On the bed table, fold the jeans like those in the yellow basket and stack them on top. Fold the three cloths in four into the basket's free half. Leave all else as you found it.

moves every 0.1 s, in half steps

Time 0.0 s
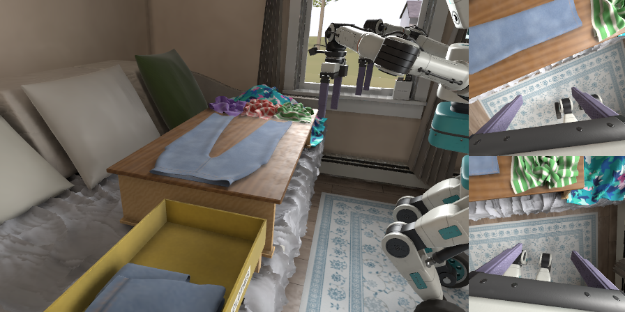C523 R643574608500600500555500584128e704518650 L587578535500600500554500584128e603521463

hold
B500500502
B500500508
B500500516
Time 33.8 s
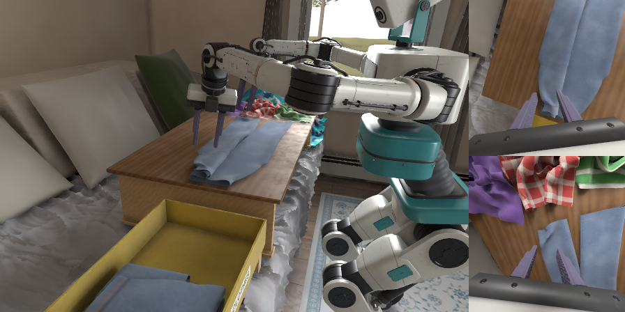C523 R512592597481597488577508436050e600531613 L481587475485597522599514506050e538530400

R489498492512474488500 L493498527482524499500
R490500490510474488500 L493498529484526499500
R490500488510474488500 L492500531484526499500
R488502490512474488500 L492500533484524499500
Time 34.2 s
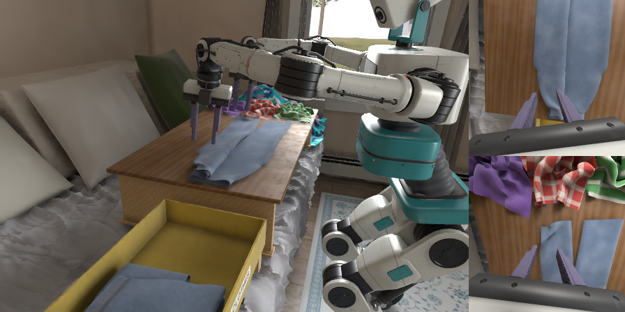C523 R509592594492599494589504454050e591530607 L480587482490599511598512485050e534527415

R486500489512474488500 L489500535484524499500
R486500487510474488500 L489500535484524499500
R490500490508482491500 L493500525488518500500
L498500512
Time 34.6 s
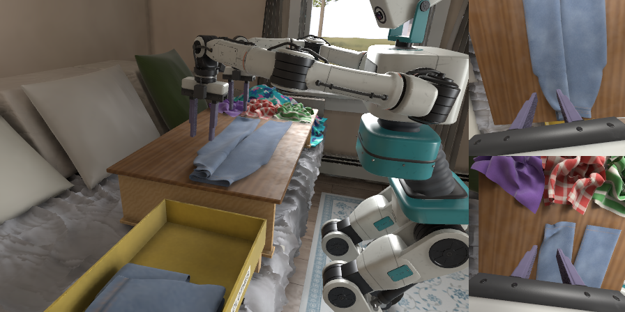C523 R507592592500600500595500469050e582529599 L478587488492600503595508469050e534527431

hold
hold
R496510497500500500497 L495514503500500500497
R494522497500500500494 L493528507500502500495
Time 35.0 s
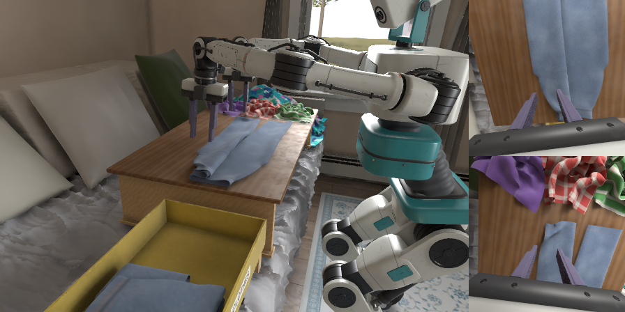C523 R506593592500600500595500469050e581529598 L478589489492600503595508469050e534527432

R493528497 L491536506498502498500
R493526495 L493534507
R493524493502500500497 L492534509500502498500
R495524495502500500495 L492534509500502498494
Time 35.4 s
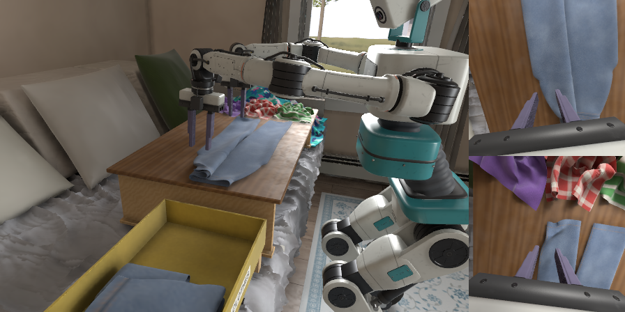C523 R505599591500600500595500469039e580531597 L476597490494600502594506467038e533532436

R494524497 L493534507498502498500
R493526497500500500497 L493534507498502498497
R493526495 L490534508
R493522495 L490530508500502500500
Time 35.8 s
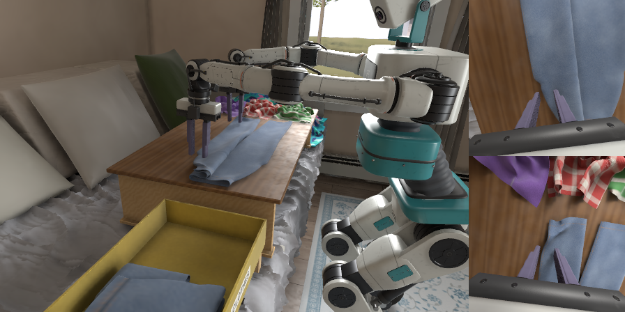C523 R504605590500600501595500469036e578534596 L474604492496600501594504466036e534536442

R496514497 L495518503
hold
hold
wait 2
R500502500 L500502500
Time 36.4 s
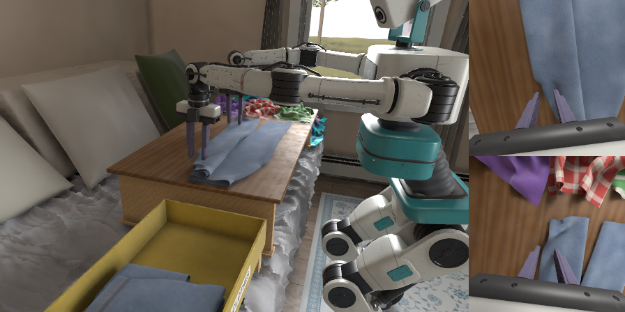C523 R503606590500600501595500469036e578535595 L474606492496600501594504466036e534538443

L500504500
R500504500 L500506500
R500504500
hold
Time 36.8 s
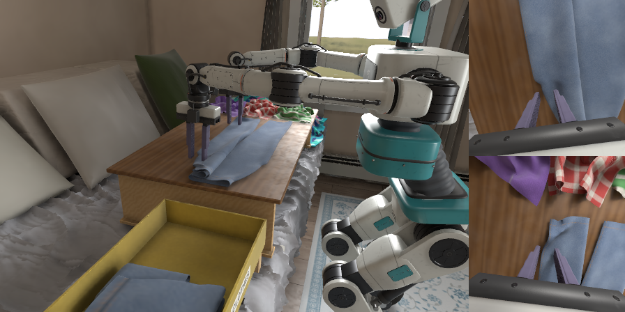C523 R503607590500600501595500469036e578535596 L474606492496600501594504466036e534538443

R500502498500500500494 L500504500500500500494
hold
R502502500500500500488 L502504500500500500488
R504502499 L504502499
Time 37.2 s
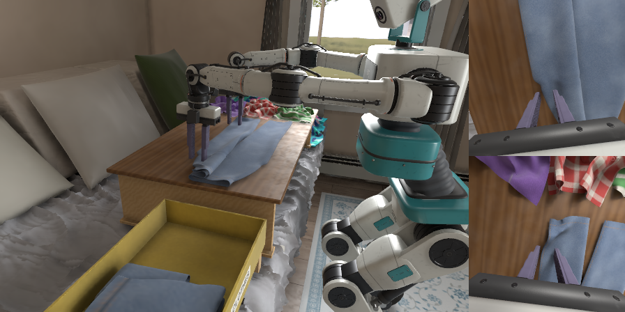C523 R503607589500600501595500469036e578535596 L474607492496600501594504466023e534538443

R505500497500500500482 L504502499500500500495
R505500497 L504502499
R506504499500500500494 L506504499500500500494
R508504500 L509504498
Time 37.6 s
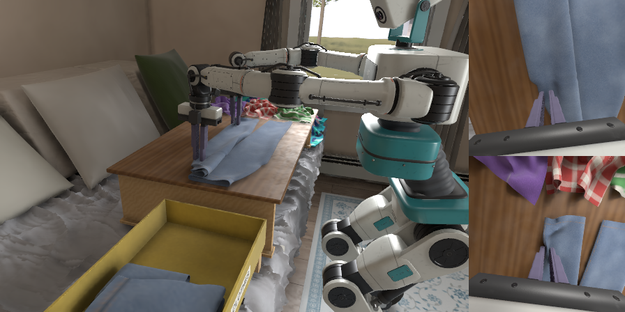C523 R505607589500600501595501469013e579535597 L475607492496600501594504466012e534538441

R508506500500500498496 L507506497500500500496
R509506498 L507506497
R507508497500500500495 L506506499500500500495
L504506499
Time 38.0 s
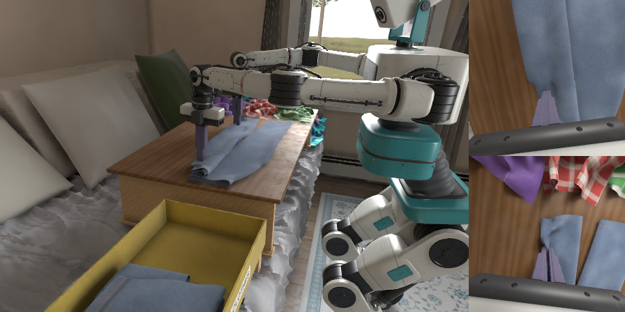C523 R506607588499600501595501469004e581535598 L477607492495600502594505466000e533538438

R504508501 L502508498
L502508498498500498500
hold
hold
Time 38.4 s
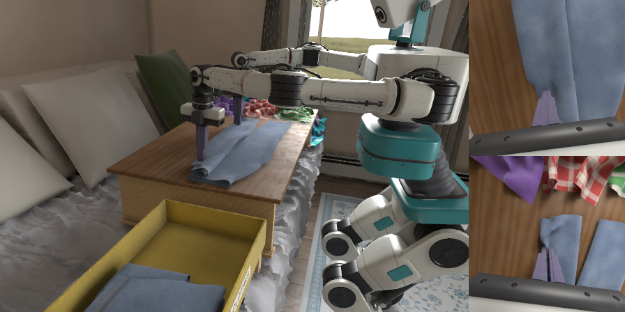C523 R506607588499600501595501469004e581535599 L477607491496600501594504466000e533538438

L500496500500500500507
L500486500500500500510
L498482500
L498484502498500498509
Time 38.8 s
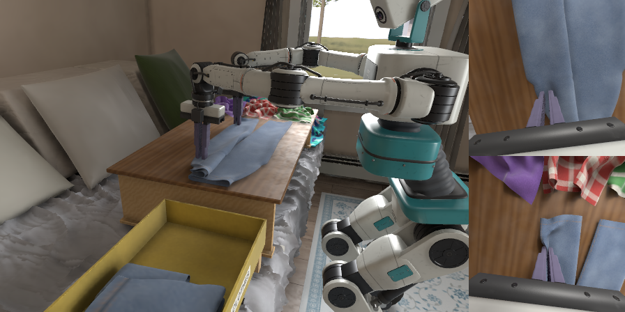C523 R506607588499600500595501469004e581535599 L477605491496600502594505466010e533537438

L493490503497500495500
L491494502497500493510
L485498503498500491500
L487500504498500491510
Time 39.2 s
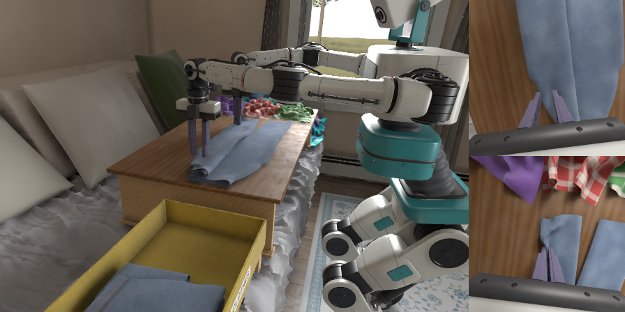C523 R506607588499600501595501469004e581535599 L475603492501600500594499466029e535537449

L497500504
L500500502498500500500e514502533
hold
hold
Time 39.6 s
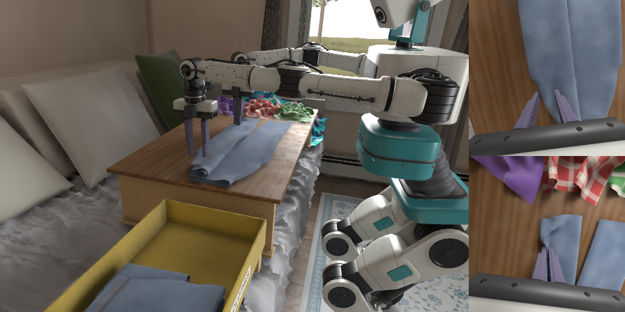C523 R506607588499600500595501469004e581535599 L475603492503600499594497466039e539538459

hold
hold
hold
R500510500500498498500 L500500498
R498510498 L499500494 B500500497
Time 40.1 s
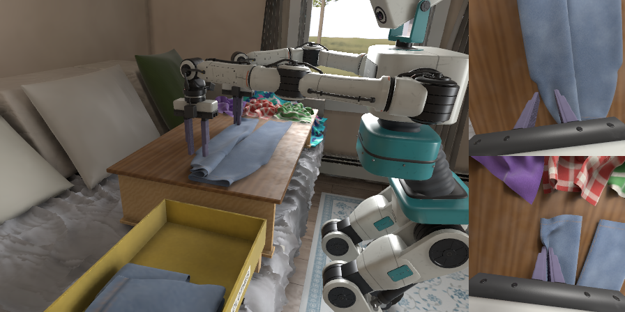C523 R506607588499600500595501469004e581535599 L474603492503600499594497466039e539538458

R495508493500498498500 L500502490500498500500 B500500492
R494508491 L500502490 B500500487
R494510491500498498500 L499500486500498498500 B500500484
R490510488500496498500 L498500479500496498500 B500500482
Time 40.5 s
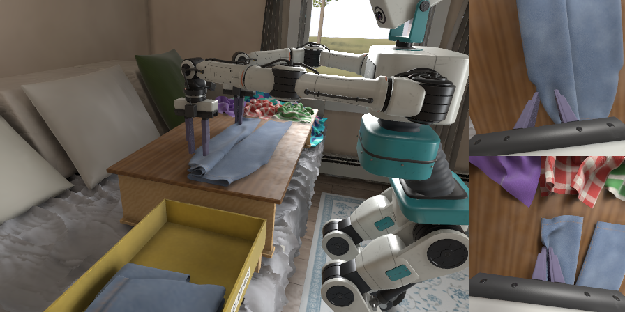C523 R508607590499600500594501467004e583535598 L475603495503600499593496464039e535537455

R485508483500494498500 L499500473500494500500 B500500481
R482508478502494498500 L498500469500494500500 B500500481
R480508476502494498500 L498500467500494500500 B500500483
R480510476502494498500 L498502467500494500500 B500500486
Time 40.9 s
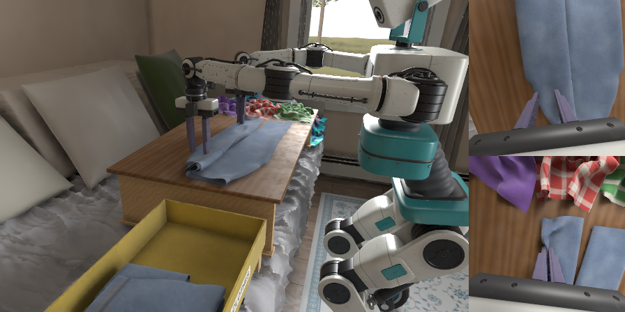C523 R510607592500600500594500466004e585536597 L475603498503600498593497463039e530537450

R480508478500494498500 L498502469500494500500 B500500490
R483508481 L497502473500496498500 B500500494
R485510481500496500500 L498500477500496498500
R487508483502496500500 L499500482
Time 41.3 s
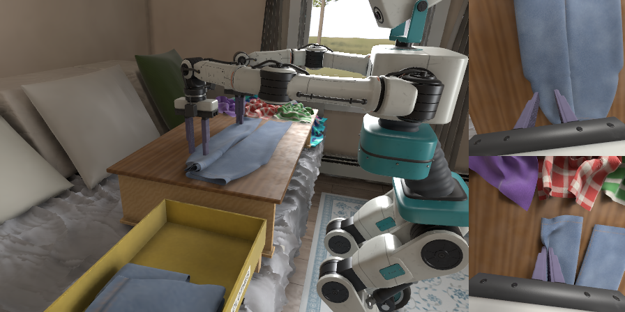C523 R509607591500600500594500467004e583536593 L475603495503600499593496464039e528537445

R488508486 L499500486500498500500
R492508490500498500500 L500502492500498500500
hold
hold
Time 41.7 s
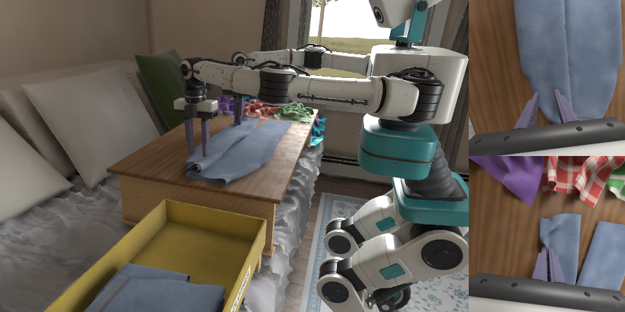C523 R507607589500600501595500469004e582536591 L475603493503600499594497466039e527537442

hold
R500500500 L496504501
L494508501500500502497
L492510500502500502500
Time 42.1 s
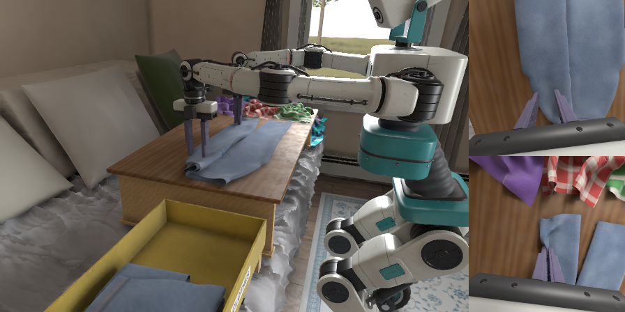C523 R507607589500600501595500469004e582536591 L474604493502600499594497466039e527538442

L492510500502500502495
L491510502
L491510502500500502500
hold
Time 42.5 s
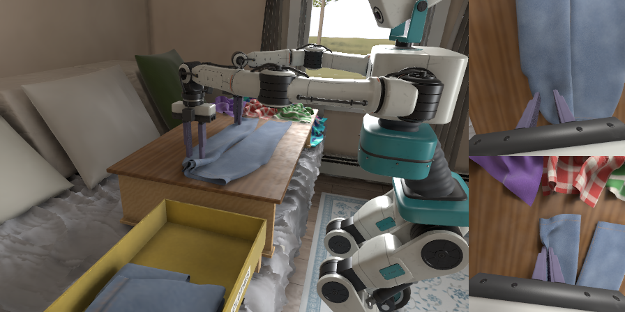C523 R507607589500600501595500469004e582536591 L472606493502600499594498466034e527539444

L498504500
R500502500
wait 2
L500502500
L500504500
L500506500
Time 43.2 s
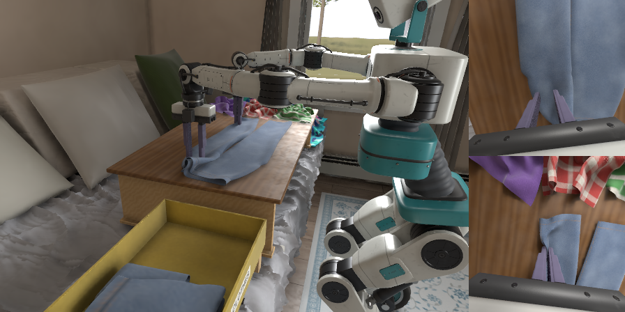C523 R507607589500600501595500469004e582536591 L472606493501600499594499466034e527539444

L500508500
hold
L500506500
L500508500500500500494
hold
L502508500
hold
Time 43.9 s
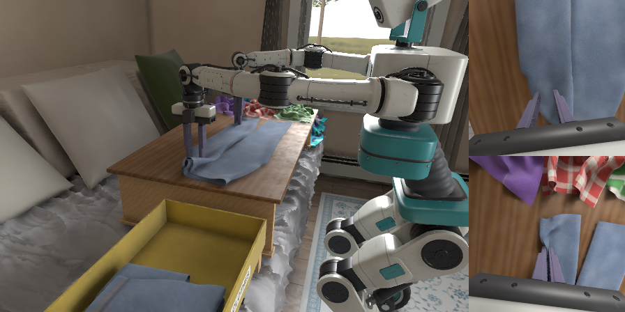C523 R507607589500600501595500469004e582536591 L472607493501600499594499466034e527539443

L500508500
L500508500
L500508500500500500494
L502508498
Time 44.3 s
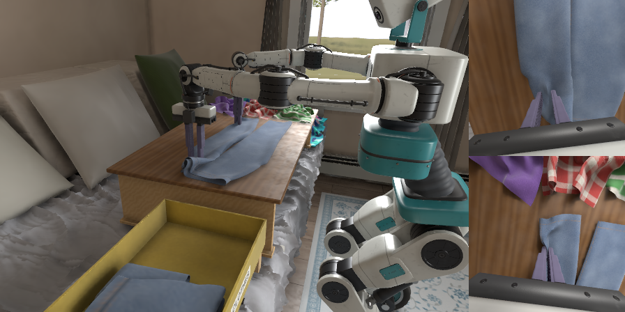C523 R507607589500600501595500469004e582536591 L472607493501600499594499466023e527539443

L504508499500500500494
L507508497
L509508498500500500494
L509508498
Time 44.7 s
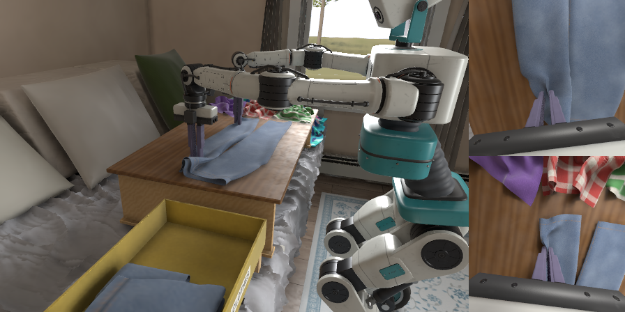C523 R507607589500600501595500469004e582536591 L473607493500600500594500466013e527539441

L507510497500500498495
L507510497
L507508497
L507510497
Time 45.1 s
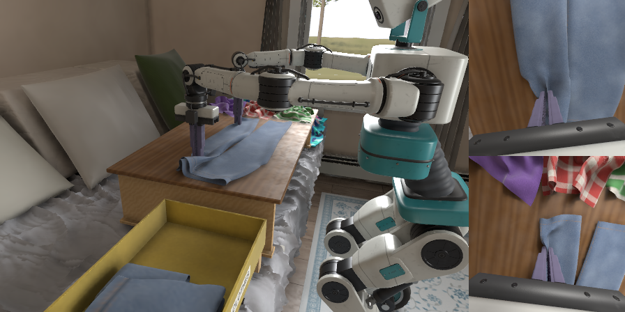C523 R507607589500600501595500469004e582536591 L474607492500600500594500466007e527539439

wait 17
L504512499
hold
L504510499
hold
hold
hold
hold
hold
hold
L502512498
L502510498
hold
hold
hold
hold
hold
hold
L502512498
hold
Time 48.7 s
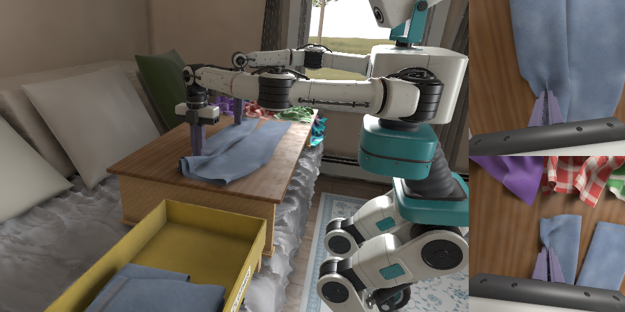C523 R507607589500600501595500469004e582536591 L474607492500600500594500466007e527539438

L502510498
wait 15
R498494500 L504502499
R498486500 L504494499
R498478498 L502484498
R498474498 L500474498500500500495
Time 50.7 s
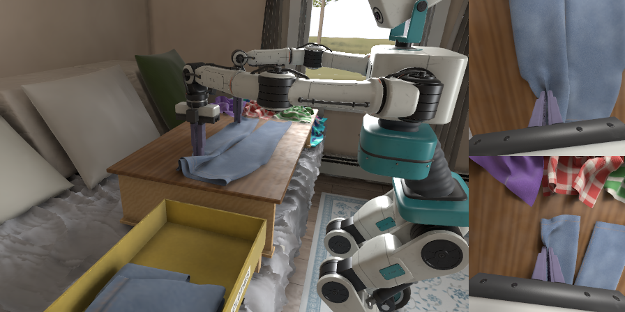C523 R507604589500600501595500469004e582535591 L475605492501600500594499466006e527539438

R498468500501500504500 L500466500501500504500
R500462500502500509500 L500464500502500511500
R500456500504500513500 L500460498502500513500
R500452502504500513500 L499456496504500511500
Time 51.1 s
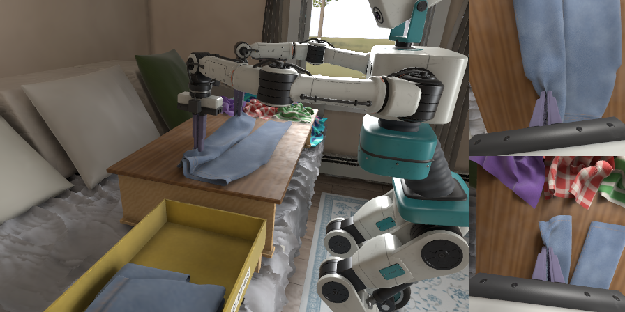C523 R506596589494600503595507469004e585530595 L475597492495600501594506466004e526535433

R500452502502500511500 L499456496504500509500
R500454500502500511500 L501458496502500511500
R502456500504500511500 L503460496504500513500
R506458499506500513500 L505462497504500513500e507476465
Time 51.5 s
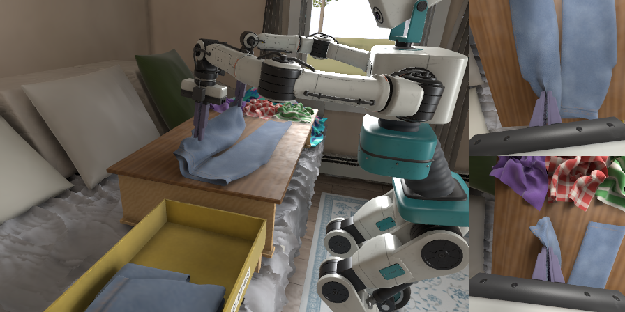C523 R507586589485599505594516469004e590526599 L475588491486599504593515466004e527531427

R509458496505500515500 L507464495504500513500
R513462496503500515500 L509466494506500513500
R515470497504500513500 L512472492506500513500
R517478495504500513500 L514478492503500515500
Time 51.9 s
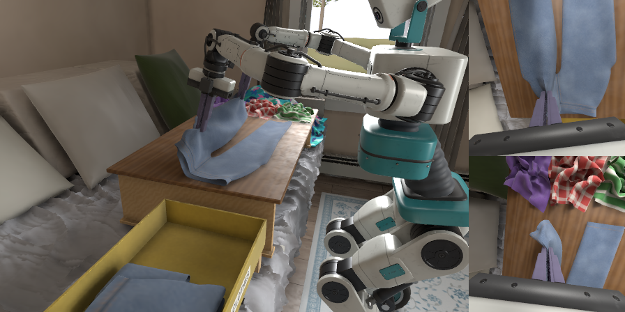C523 R509577588474596509591527470004e598522604 L477581490475597508591526467004e528527419

R519486495505500515500 L515486495503500515500
R521492496505500515500 L520494493505500515500
R524494492505500515500 L524496490507500518500
R528496489505500517500 L527496489507500518500
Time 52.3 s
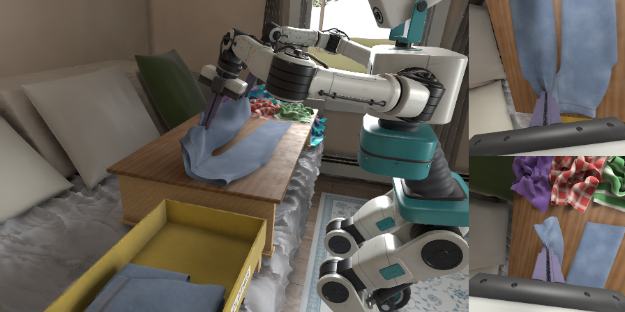C523 R514575587463592513587539472004e606522610 L481579488463592512586539468004e530527410

R532498490505500517500 L531498487505500515500
R532500490505500515500 L530498489503500515500
R520500493502500509500 L518500493502500509500
L505500497
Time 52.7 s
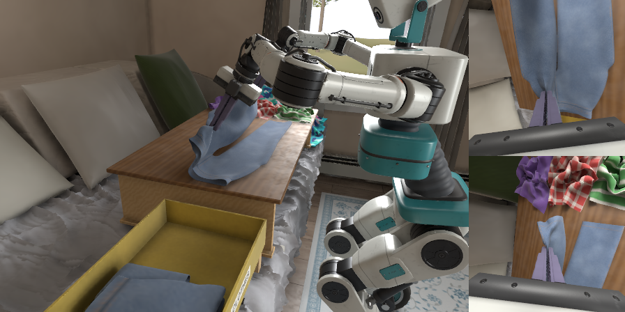C523 R520575585452587516582550473004e615524614 L487578486453587515582549470004e532528403

R500500500
hold
hold
L500500500500500502500
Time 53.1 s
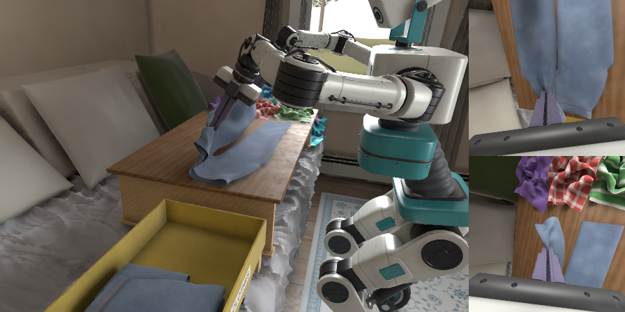C523 R520575584453587515583550473004e615524614 L487578486454588515582548470004e532528403

hold
R500500500
hold
hold
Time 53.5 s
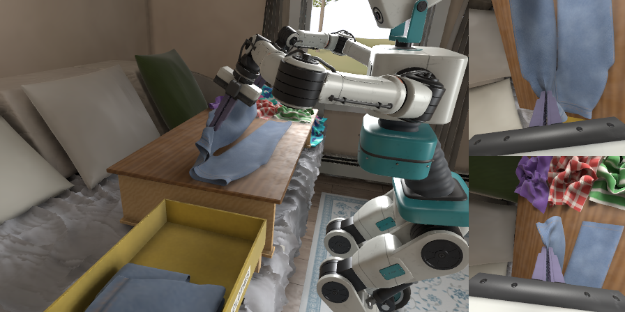C523 R520575584453587515583550473004e615524614 L487578486453587515582549469004e532528403

hold
hold
hold
hold
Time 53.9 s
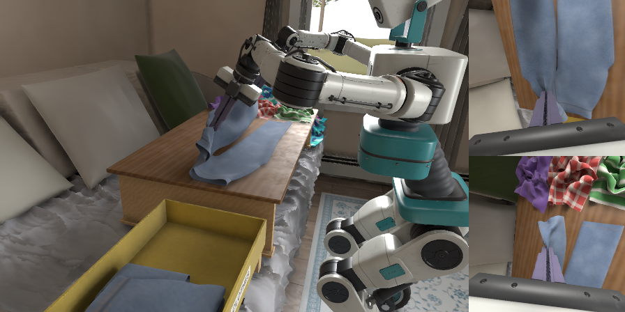C523 R520575584453587515583549473004e615524614 L487578486453587515582549469004e532528403

hold
hold
hold
hold
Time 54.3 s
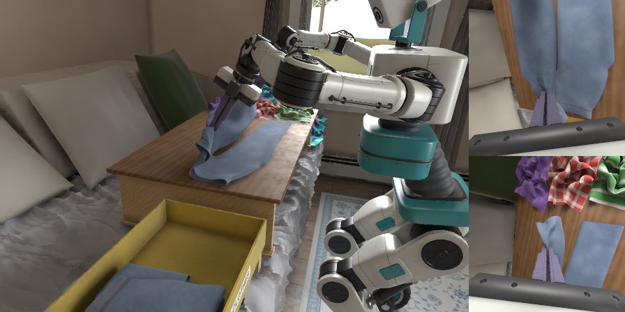C523 R520575584453587515583549473004e615524614 L487578486453587515582549469004e532528403

hold
hold
hold
hold
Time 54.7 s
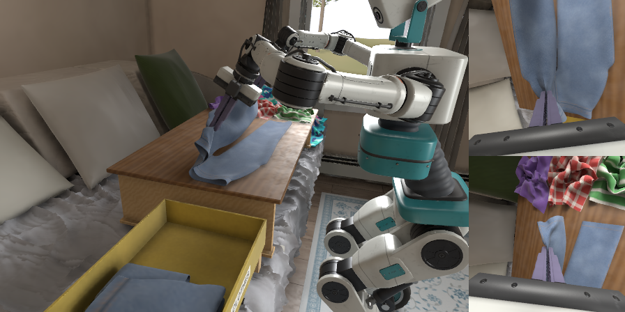C523 R520575584453587515583549473004e615524614 L487578486453587515582549469004e532528403

hold
hold
hold
hold
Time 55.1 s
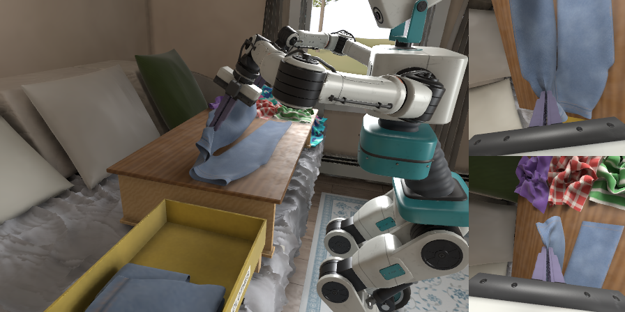C523 R520575584453587515583549473004e615524614 L487578486453587515582549469004e532528403

hold
hold
hold
hold
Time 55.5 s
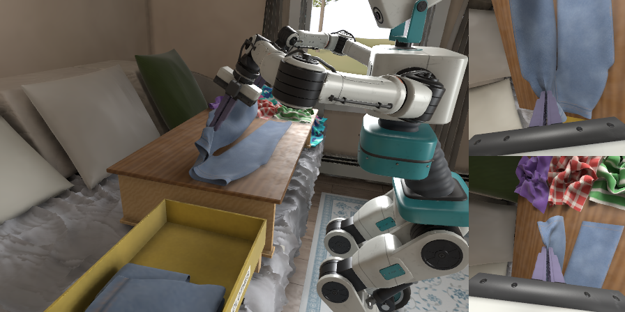C523 R520575584453587515583549473004e615524614 L487578486453587515582549469004e532528403

hold
hold
hold
hold
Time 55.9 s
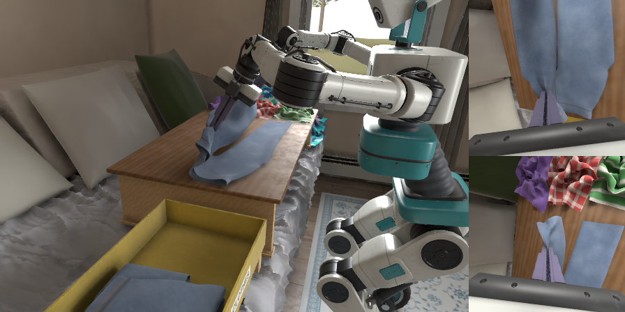C523 R520575584453587515583549473004e615524614 L487578486453587515582549469004e532528403

hold
hold
hold
hold
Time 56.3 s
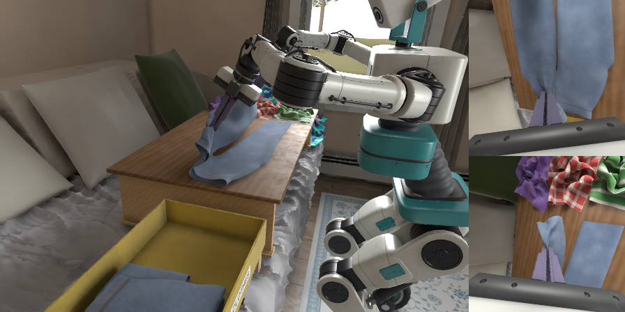C523 R520575584453587515583549473004e615524614 L487578486453587515582549469004e532528403

hold
hold
R500500502502500502500 L500500500502500502500
R495504505506500513500 L500500498504500511500
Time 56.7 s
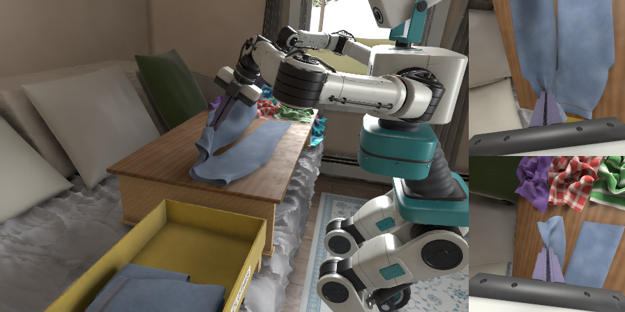C523 R520575585451586516582551473004e615524615 L487578486452586516581550470004e532528402

R493510507508500522500e524506511 L501500496507500520500
R495512507507500526500e528510511 L503500496508500524500
R497510506509500526500e528520513 L503500496508500524500
R497514506509500526500 L502500498508500524500
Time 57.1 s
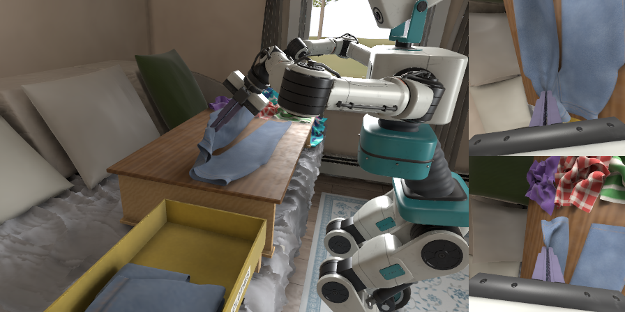C523 R518578586436574522570568478004e621527617 L488578485438575520571566473004e534531397

R497514506509500526500 L505500497508498524500e507506485
R499514504509500526500 L507500497508498524500
R502514502507500526500 L507500497506500523500
R506516499505500517500 L509504496505500517500
